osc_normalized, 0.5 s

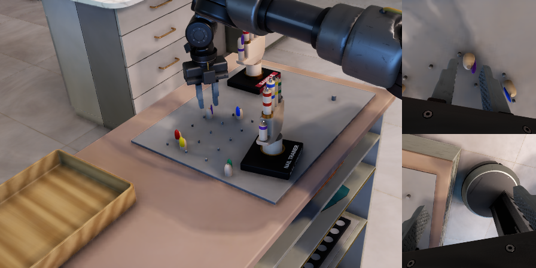R 400 -221 260, 0 0 -100, -68 -73 0, 110. L 653 310 58, 0 0 -100, -29 -96 0, 29. Camera -331 851 708, 74 -38 -56, -51 -86 -8

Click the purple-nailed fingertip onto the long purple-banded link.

[0.000, 0.000, 0.000, 0.000, 0.000, 0.000, -1.00, 0.001, -0.001, -0.138, 0.008, 0.006, -0.020, 0.47]
